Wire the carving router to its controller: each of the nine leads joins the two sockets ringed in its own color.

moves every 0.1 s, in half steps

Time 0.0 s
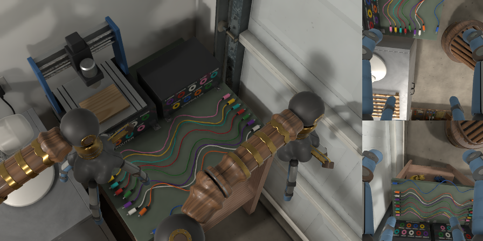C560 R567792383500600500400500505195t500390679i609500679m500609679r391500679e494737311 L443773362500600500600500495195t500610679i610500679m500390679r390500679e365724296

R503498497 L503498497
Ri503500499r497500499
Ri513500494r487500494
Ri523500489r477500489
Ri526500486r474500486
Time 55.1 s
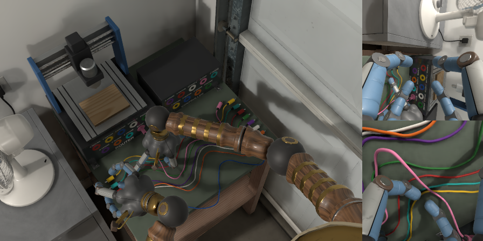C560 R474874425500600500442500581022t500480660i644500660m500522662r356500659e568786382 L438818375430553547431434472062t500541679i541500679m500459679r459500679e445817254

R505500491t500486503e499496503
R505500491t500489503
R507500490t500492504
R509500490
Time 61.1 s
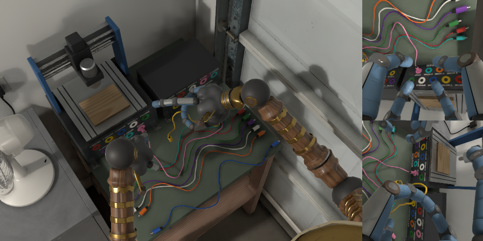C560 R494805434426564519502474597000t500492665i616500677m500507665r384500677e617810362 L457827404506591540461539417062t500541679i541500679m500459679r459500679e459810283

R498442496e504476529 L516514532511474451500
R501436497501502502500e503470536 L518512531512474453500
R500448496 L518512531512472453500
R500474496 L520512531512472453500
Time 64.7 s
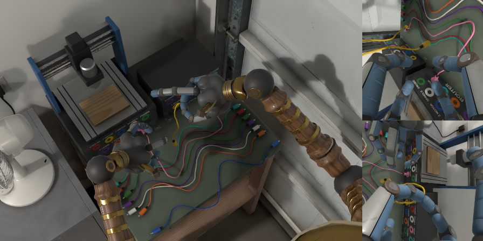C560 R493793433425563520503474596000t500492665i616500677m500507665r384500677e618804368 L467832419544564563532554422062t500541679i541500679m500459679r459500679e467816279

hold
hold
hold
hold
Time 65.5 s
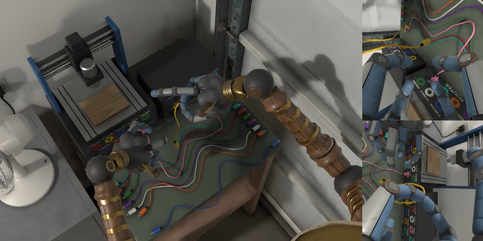C560 R493793433425563520503474596000t500492665i616500677m500507665r384500677e618804368 L467832419544564563532554422062t500541679i541500679m500459679r459500679e467816279

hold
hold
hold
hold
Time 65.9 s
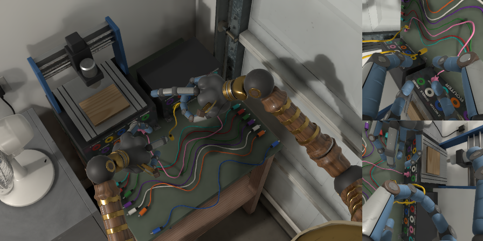C560 R493793433425563520503474596000t500492665i616500677m500507665r384500677e618804368 L467832419544564563532554422062t500541679i541500679m500459679r459500679e467816279

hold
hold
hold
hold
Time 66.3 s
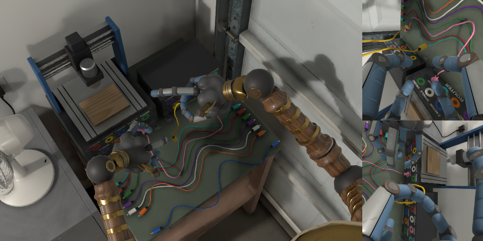C560 R493793433425563520503474596000t500492665i616500677m500507665r384500677e618804368 L467832419544564563532554422062t500541679i541500679m500459679r459500679e467816279

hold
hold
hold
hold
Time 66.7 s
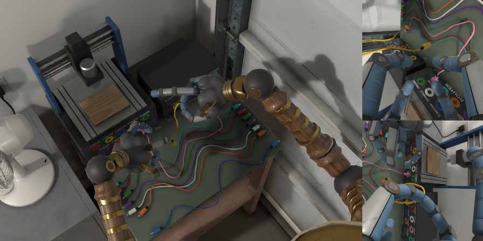C560 R493793433425563520503474596000t500492665i616500677m500507665r384500677e618804368 L467832419544564563532554422062t500541679i541500679m500459679r459500679e467816279

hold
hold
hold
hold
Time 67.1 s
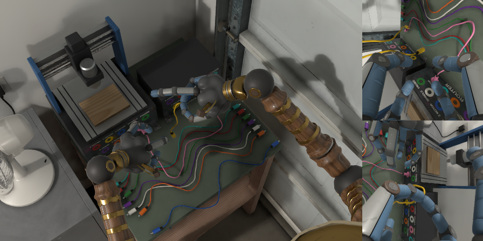C560 R493793433425563520503474596000t500492665i616500677m500507665r384500677e618804368 L467832419544564563532554422062t500541679i541500679m500459679r459500679e467816279

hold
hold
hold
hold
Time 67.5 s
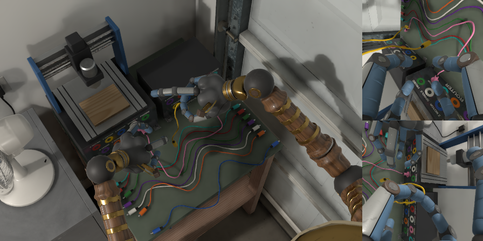C560 R493793433425563520503474596000t500492665i616500677m500507665r384500677e618804368 L467832419544564563532554422062t500541679i541500679m500459679r459500679e467816279

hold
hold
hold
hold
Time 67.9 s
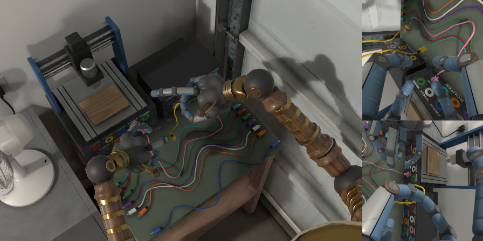C560 R493793433425563520503474596000t500492665i616500677m500507665r384500677e618804368 L467832419544564563532554422062t500541679i541500679m500459679r459500679e467816279

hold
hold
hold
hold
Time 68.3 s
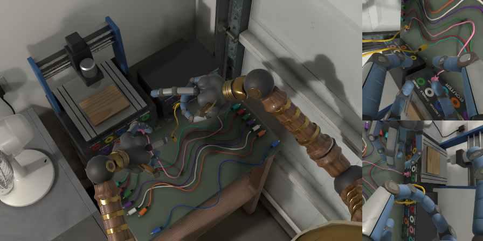C560 R493793433425563520503474596000t500492665i616500677m500507665r384500677e618804368 L467832419544564563532554422062t500541679i541500679m500459679r459500679e467816279

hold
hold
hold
L508522509493518505500
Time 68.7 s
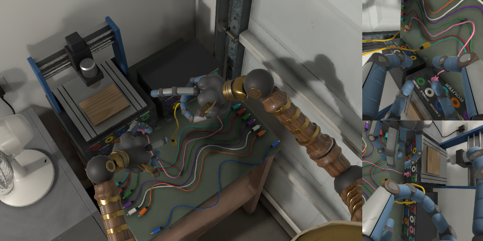C560 R493793433425563520503474596000t500492665i616500677m500507665r384500677e618804368 L467832419544564563532554422062t500541679i541500679m500459679r459500679e467816279

L519546522486538508500
L523548527485542506500
L523542523485538506500
L526532519489530505500
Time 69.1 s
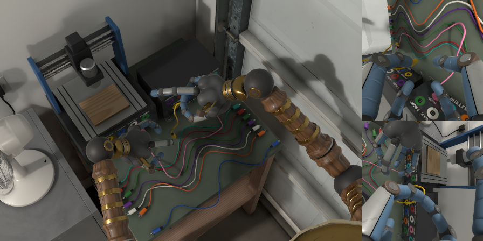C560 R493793434425563520504474596000t500492665i616500677m500507665r384500677e618804368 L472843424556572541505546412062t500541679i541500679m500459679r459500679e461802294

L530522518492520506500t500497500i497500500m500503500r502500500
L531514515495512504500t500492500i492500500m500509500r508500500
L531508515497508503500t500488500i488500500m500513500r511500500
L531508515496506502500t500488500i488500500m500513500r512500500
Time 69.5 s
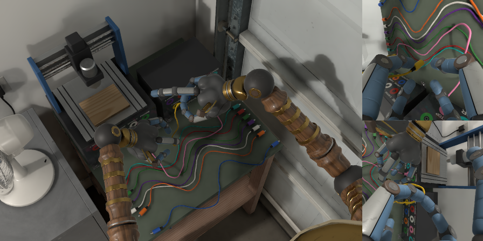C560 R494793433425563520504474596000t500492665i616500677m500507665r384500677e618804368 L479848428558575531493542410047t500533679i534500679m500466679r466500679e463793304

L531508515498506501500t500495500i494500500m500506500r505500500
L518504507t500495500i494500500m500506500r505500500
Lt500495500i494500500m500506500r505500500
Lt500495500m500507499r505500500
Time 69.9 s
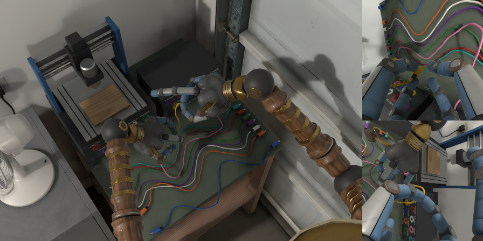C560 R494793434425563520503474596000t500492665i616500677m500507665r384500677e618804368 L483849431559576528491541409029t500524679i525500679m500475680r473500679e464790308

Lt500495500i494500499m500507499r505500500
Lt500495500i494500500m500506500r505500500
Lt500495500i494500500m500505500r506500500
L501496497t500495500i494500500m500506500r506500500
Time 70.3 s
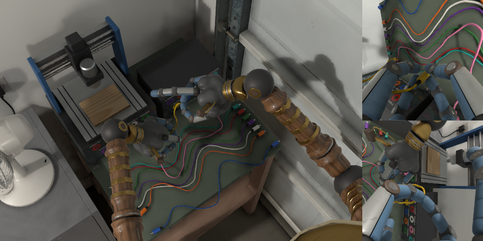C560 R493793433425563520503474596000t500492665i616500677m500507665r384500677e618804368 L483849430559576529491542410016t500518679i518500679m500483679r479500680e464790308

Lt500500499i494500499m500506499r501500499
Lt500501499i494500499m500504499
Li494500500m500500499
Li497500500
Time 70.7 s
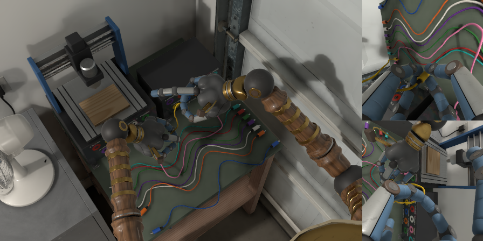C560 R493793433425563520503474596000t500492665i616500677m500507665r384500677e618804368 L483849431559576529491542410014t500519679i513500680m500486679r479499679e464790308

Lt500491496i489500493m500513493r513500494
Lt500484491i478500484m500525485r525501486
Lt500479487i471500478m500531479r532501479
Li473499480m500528481
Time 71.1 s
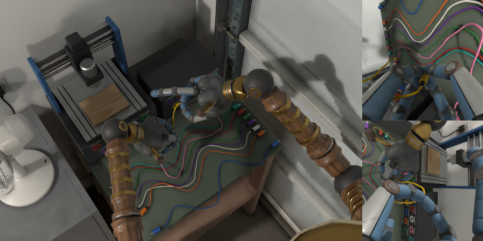C560 R493793433425563520503474596000t500492665i616500677m500507665r384500677e618804368 L483849431559576529491542410007t500517678i509501677m500490677r481499678e464790308

Li474499481m500526482
Lt500480487i475498481
hold
Lt500484491i481498487m501520487r524501486
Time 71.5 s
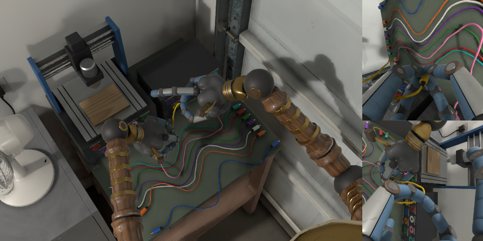C560 R493793433425563520503474596000t500492665i616500677m500507665r384500677e618804368 L483849431559576529491542410007t500517678i509502677m499490677r481499678e464790308

Lt500495497i493499496m500507496r509501496
Lt500501500i501500500m500499500r499500500
Lt500501500
Lt500501499i501500499m500499499r499500499
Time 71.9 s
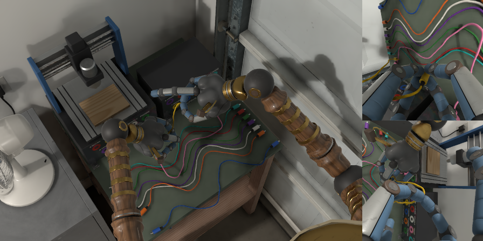C560 R493793433425563520503474596000t500492665i616500677m500507665r384500677e618804368 L483849431559576529491542410011t500519678i511501678m500488678r479499679e464790308

Lt500502499i502500499m500498499r498500499
Lt500503500i503500500m500497500r497500500
Lt500503500r497500500
L500498496499500503500i504500500m500496500r499500500
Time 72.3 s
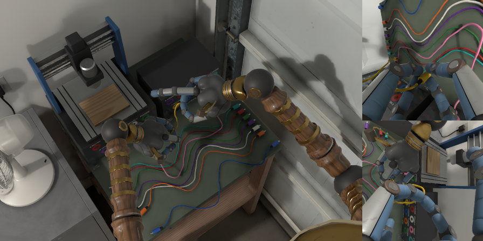C560 R493793433425563520503474596000t500492665i616500677m500507665r384500677e618804368 L483849431559576529491542410016t500522678i513501677m500486677r476499679e464790308

L498496495490502517500t500500501i507499501m500494501r501501500
L496492495484502529500t500499501i500499502m500500502r502501500
L497490497487502521500t500496501i499499502r504501501
Lt500495500i496499500r504500500
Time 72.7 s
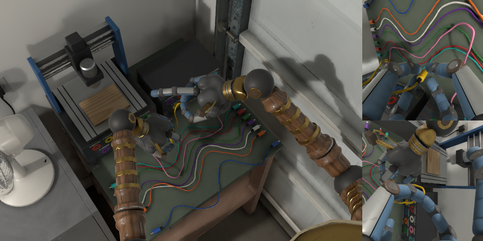C560 R494793434425563520503474596000t500492665i616500677m500507665r384500677e618804368 L482848430548585521484532407018t500521679i516501679m500483679r478500679e465786311

Lt500495500i494499500m500506500r505500500
Lt500495500i495500500m500506500r506500500
Lt500499500i499500500m500501499r505500500
Lt500495497i493500495m500509495r507500496
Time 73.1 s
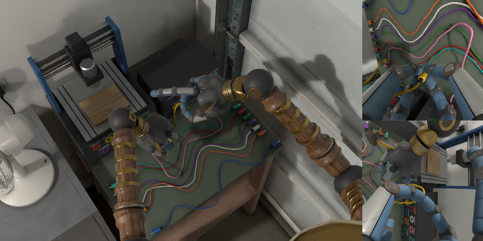C560 R493793433425563520503474596000t500492665i616500677m500507665r384500677e618804368 L482849430547586521484532406012t500517680i513500680m500485681r482500680e465785311

Lt500487492i480500487m500521487r518500488
Lt500484490i476500485m500525484r522500485
Li478499486m500523485
Lr521500487
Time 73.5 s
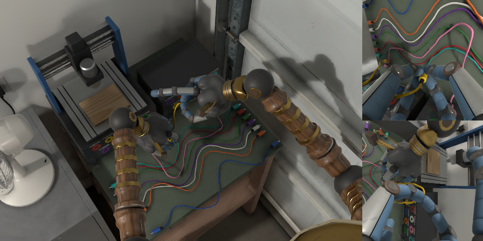C560 R493793433425563520503474596000t500492665i616500677m500507665r384500677e618804368 L482849430547586521484532406008t500516678i511501678m500488679r483500678e465785311

hold
Lm501522486
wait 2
Lt500492496i489499494m500511494r511500494
Lt500501500i499500500m500501500r501500500
Li501500500m500499500r499500500
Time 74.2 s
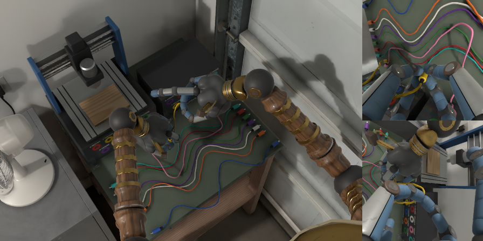C560 R493793433425563520503474596000t500492665i616500677m500507665r384500677e618804368 L482849430547586521484532406011t500517679i513501679m500486680r482500679e465785311

Lt500501499i501500499m500499499r499500499
Lt500501499i502500499m500498499r498500499
Lt500502500i502500500r498500500
Lt500506500i509500500m500492500r495500500
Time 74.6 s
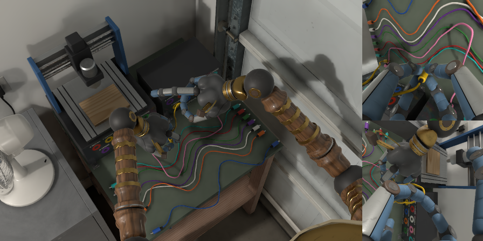C560 R493793433425563520503474596000t500492665i616500677m500507665r384500677e618804368 L482849430547586521484532406015t500519678i515501678m500484679r480500679e465785311

Lt500504500i508500500m500493500r496500500
Lt500502500r499500500
Li502499501
L500496496497500508500
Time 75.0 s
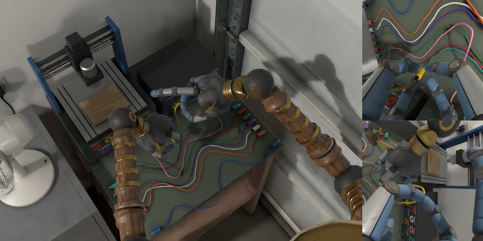C560 R493793433425563520503474596000t500492665i616500677m500507665r384500677e618804368 L482849430547586520484531406025t500523678i522500679m500478679r477500679e465785311

L498492496490500517500
L498490496490502517500t500496500i495500500m500505500r504500500
L498492496
L498496495499500503500t500496500i495500500m500505500r505500500
